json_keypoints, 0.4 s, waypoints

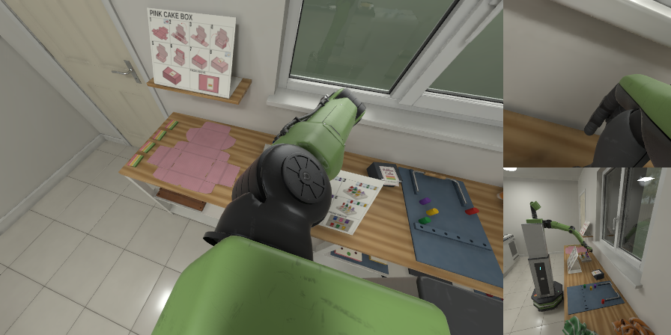R 30 -779 896, 21 -11 -97, -21 -98 6, 24, tips 15 19 124, 15 74 125, 7 43 74, -10 40 66. Base. Head -72 56. Camera 73 -68 1584, 17 -53 -83, -95 -31 0
{"arm": {"points": [5.3, -766.2, 1013.0, 34.8, -757.3, 894.9, 25.6, -800.6, 897.7], "thumb": [14.6, 19.4, 124.1], "index": [15.2, 74.4, 125.0], "middle": [6.5, 43.2, 74.4], "ring": [-10.1, 39.9, 65.8]}, "base": [0.0, 0.0, 0.000], "head": [-1.257, 0.977]}

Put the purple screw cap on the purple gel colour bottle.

{"arm": {"points": [-130.6, -759.1, 1009.4, -130.3, -729.1, 891.1, -130.5, -773.6, 888.2], "thumb": [14.7, 19.2, 124.2], "index": [15.2, 74.5, 125.0], "middle": [6.5, 43.2, 74.5], "ring": [-10.1, 40.0, 65.4]}, "base": [0.1, 0.0, 0.001]}
